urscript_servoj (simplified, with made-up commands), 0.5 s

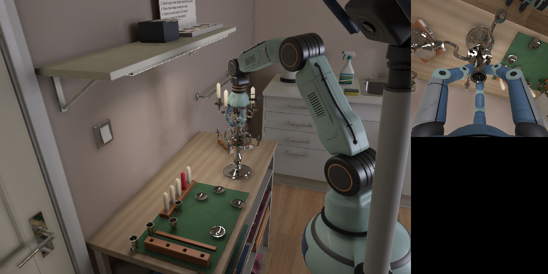R joints 39 27 82 5 65 -119, 438 -343 255, 3 -1 -100, 21 98 0, 22, tips 0 -20 146, 15 9 145, -17 11 146. Torso joints 309. Base. Camera 82 816 775, 37 -82 -43, -92 -39 -4
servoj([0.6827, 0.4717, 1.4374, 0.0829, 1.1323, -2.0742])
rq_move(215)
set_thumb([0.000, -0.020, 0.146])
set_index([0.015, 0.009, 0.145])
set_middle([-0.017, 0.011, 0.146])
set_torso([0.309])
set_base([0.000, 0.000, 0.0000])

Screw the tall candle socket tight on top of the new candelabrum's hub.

servoj([0.6858, 0.4719, 1.4350, 0.0835, 1.1382, -0.9685])
rq_move(243)
set_thumb([0.000, -0.002, 0.137])
set_index([-0.006, -0.003, 0.131])
set_middle([0.006, -0.007, 0.129])
set_base([0.000, 0.000, -0.0002])
